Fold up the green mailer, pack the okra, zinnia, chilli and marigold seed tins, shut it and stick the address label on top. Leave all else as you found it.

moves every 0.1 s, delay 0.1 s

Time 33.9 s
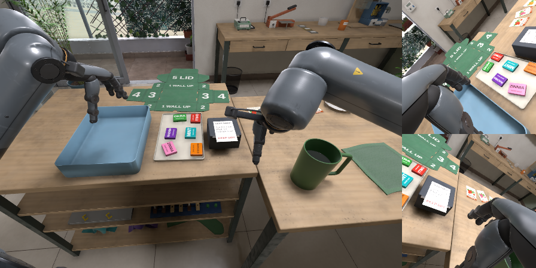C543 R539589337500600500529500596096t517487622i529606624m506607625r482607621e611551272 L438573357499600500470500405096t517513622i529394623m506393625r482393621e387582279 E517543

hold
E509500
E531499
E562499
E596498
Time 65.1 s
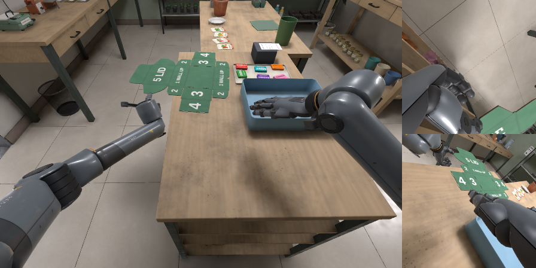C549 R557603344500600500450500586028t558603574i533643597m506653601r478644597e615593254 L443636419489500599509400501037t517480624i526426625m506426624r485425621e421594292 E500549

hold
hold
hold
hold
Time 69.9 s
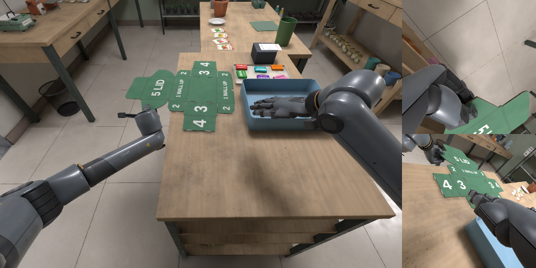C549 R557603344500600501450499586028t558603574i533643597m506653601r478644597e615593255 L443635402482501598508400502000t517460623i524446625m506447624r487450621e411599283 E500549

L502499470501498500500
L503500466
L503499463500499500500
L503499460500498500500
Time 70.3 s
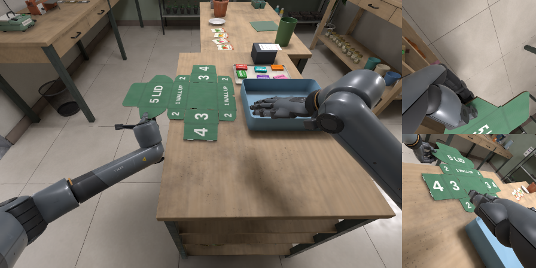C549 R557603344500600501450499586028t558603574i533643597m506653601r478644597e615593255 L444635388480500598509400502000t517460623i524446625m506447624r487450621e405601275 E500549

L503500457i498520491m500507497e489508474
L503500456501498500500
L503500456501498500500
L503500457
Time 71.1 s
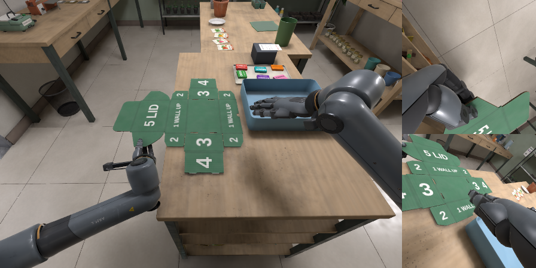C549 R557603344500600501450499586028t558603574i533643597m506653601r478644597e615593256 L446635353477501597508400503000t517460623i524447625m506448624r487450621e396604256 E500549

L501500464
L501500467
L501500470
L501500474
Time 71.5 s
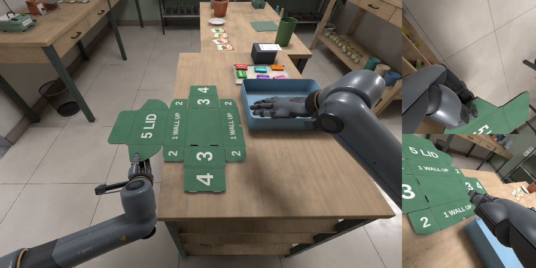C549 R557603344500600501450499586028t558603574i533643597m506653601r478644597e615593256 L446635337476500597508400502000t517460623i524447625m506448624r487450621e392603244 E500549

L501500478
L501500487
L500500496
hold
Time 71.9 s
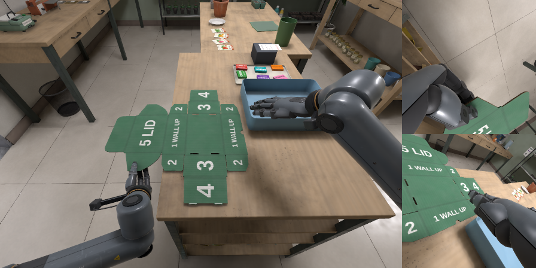C549 R557603344500600501450499586028t558603574i533643597m506653601r478644597e615593256 L446635331476500597508400502000t517460623i524447625m506448624r487450621e391602241 E500549

hold
B499500500
B491500500
B478500500
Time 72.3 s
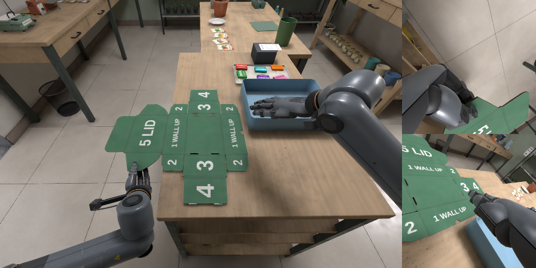C549 R557603344500600501450499586028t558603574i533643597m506653601r478644597e615593255 L446635331476500597508400502000t517460623i524447625m506448624r487450621e391602241 E500549

B462500500
B451500500
B444500500
L500499499500500500500m500506497 B442500500
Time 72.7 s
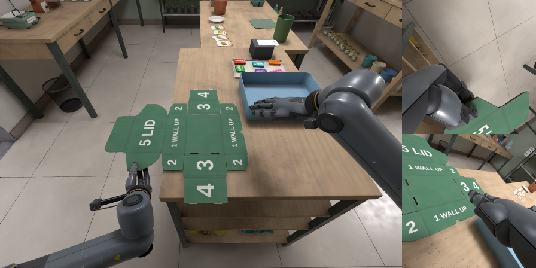C549 R557603344500600501450499586028t558603574i533643597m506653601r478644597e615593259 L446635331476500597508400502000t517460623i524447625m506448624r487450621e391602244 E500549

B448500500
B457500500
B470500500
B485500500
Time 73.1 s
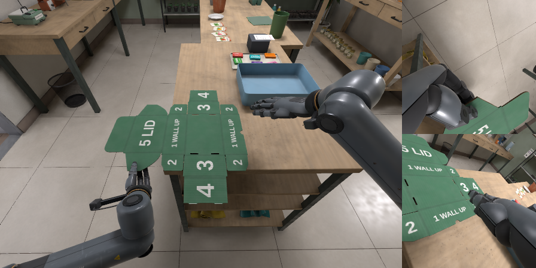C549 R557603344500600501450499586028t558603574i533643597m506653601r478644597e615593257 L446634331476500597509400502000t517460623i524447625m506448624r487450621e391602242 E500549

hold
hold
hold
hold
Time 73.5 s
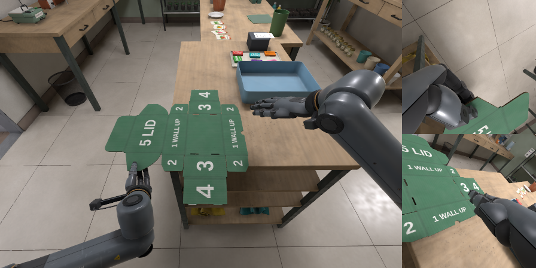C549 R557603344500600501450499586028t558603574i533643597m506653601r478644597e615593255 L446635330476500597509400502000t517460623i524447625m506448624r487450621e391602240 E500549

hold
hold
hold
L499500496500502500500
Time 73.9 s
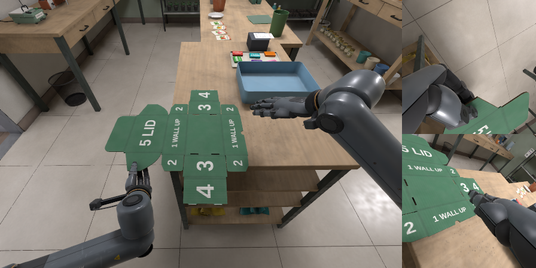C549 R557603344500600501450499586028t558603574i533643597m506653601r478644597e615593256 L446635331476500597509400502000t517460623i524447625m506448624r487450621e391602241 E500549

L497499491500504500500
L496499488500506500500
L496499489501507500500
L494499492501509500500
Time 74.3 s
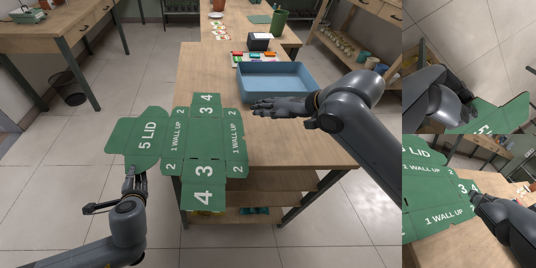C549 R557603344500600501450499586028t558603574i533643597m506653601r478644597e615593256 L445634327483500598509400502000t517460623i524447625m506448624r487450621e388598238 E500549

L490499497500512500500
L488499504500514500500t506470485i498520490m500505498r501507496
L487499511500516500500
L488500519500517500500
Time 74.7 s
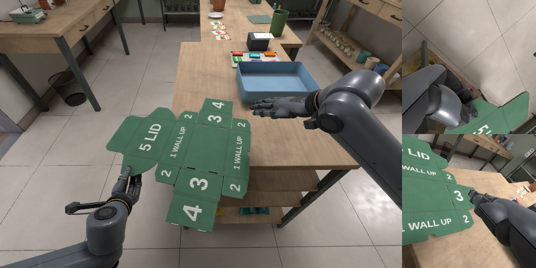C549 R557603344500600501450499586028t558603574i533643597m506653601r478644597e615593256 L442634327500500600509400500000t517461623i524447625m506448624r487450621e380585235 E500549

L489500526500518500500
L491499534500518499500
L493499540500519500500
L495499541500518500500
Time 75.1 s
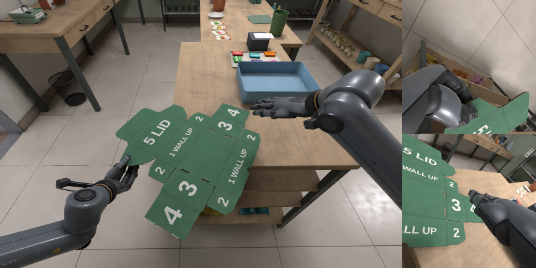C549 R557603344500600501450499586028t558603574i533643597m506653601r478644597e615593256 L439634339526500596508400498000t517461623i524447625m506448624r487450621e375571239 E500549

L498500538500516500500
L500500533500514500500
L502499526500511500500
L502499515500507500500
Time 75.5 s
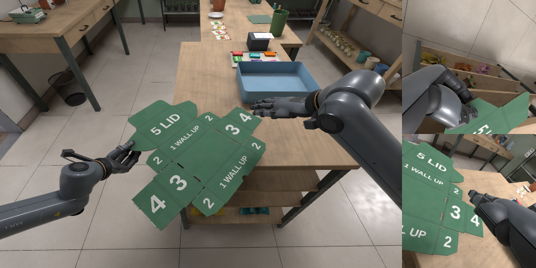C549 R557603344500600501450499586028t558603574i533643597m506653601r478644597e615593255 L439634354547500588508400495000t517461623i524447625m506448624r487450621e375569247 E500549

L501499505
hold
hold
Lt504476490i499515493m500504498r500505498
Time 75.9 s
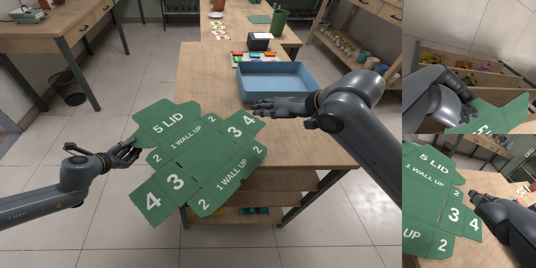C549 R557603344500600501450499586028t558603574i533643597m506653601r478644597e615593256 L439634357551500586508400495000t517461623i524447625m506448624r487450621e375569250 E500549

Lt501492497i500505498m500501499r500502499
L500500500t500501500i500499500m500499500r500499500
Lt500501500i500499500m500499500r500499500
Lt500501500i500498500m500498500r500498500
Lt500502500i500498500m500497500r500498500
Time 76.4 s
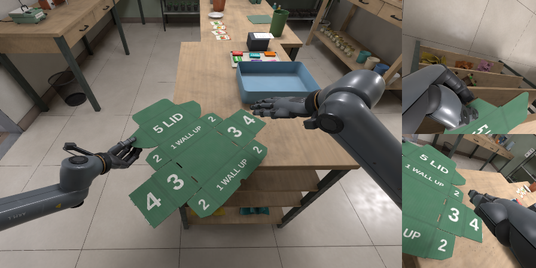C549 R557603344500600501450499586028t558603574i533643597m506653601r478644597e615593256 L439634357551500586508400495001t517463624i524445625m506446624r487449621e375569250 E500549

Lt500505500i501493500m500493500r499493500
Lt500510500i501488499m500489500r499486500
Lt500508500i501491499r499489500
Lr499492500
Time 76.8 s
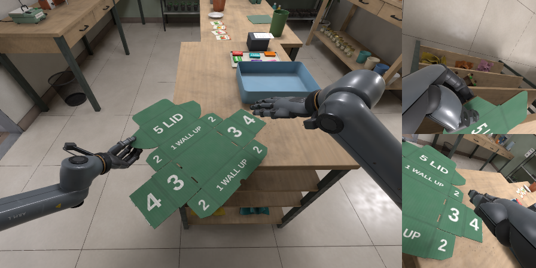C549 R557603344500600501450499586028t558603574i533643597m506653601r478644597e615593256 L439634357551500586508400495012t517467624i525439625m506440624r486442621e375569250 E500549

Li500499500
hold
L499500498t500503500i500498500m500497500r500497500
L494500489499500500500
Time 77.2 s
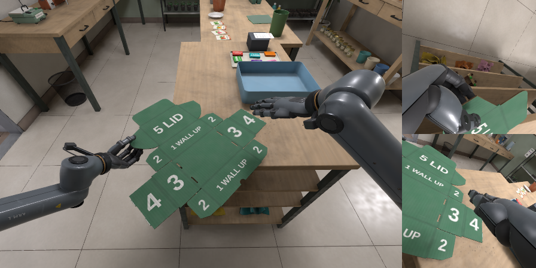C549 R557603344500600501450499586028t558603574i533643597m506653601r478644597e615593256 L439634357551500586508400495022t517472623i525433624m506434624r486434621e375569250 E500549

L488500480t500503500i500498500m500497500r500497500
L485500475t500504500i500496500m500496500r500496500
L485500476
L490500485
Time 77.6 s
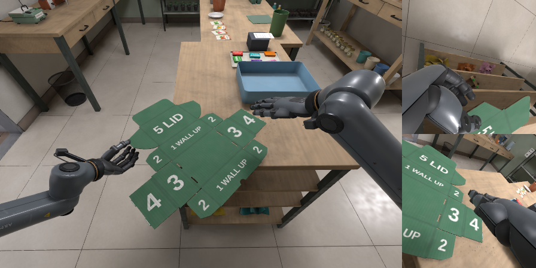C549 R557603344500600501450499586028t558603574i533643597m506653601r478644597e615593256 L434634348551501586508400496030t517476623i526430624m506430624r485430621e374566239 E500549

hold
hold
hold
hold
